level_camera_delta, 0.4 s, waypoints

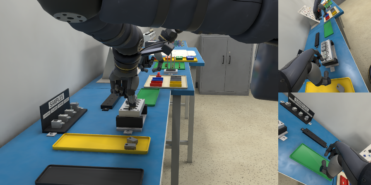R 43 221 1149, 0 100 0, -99 0 13, 6, tips 17 32 107, 18 62 108, 7 43 74, -10 40 66, -22 39 59. L -27 242 772, 1 100 0, 17 0 -99, 23, tips 17 -21 107, 17 -73 107, 7 -43 74, -10 -40 66, -22 -39 59. Base. Camera 331, 0 26 97, 100 1 0

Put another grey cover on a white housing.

R500501500500500500499t500500500i500500500m500500500r500500500l501500499 L499502464500553500499t500501500m500500500r500500499l500500499 B500500500
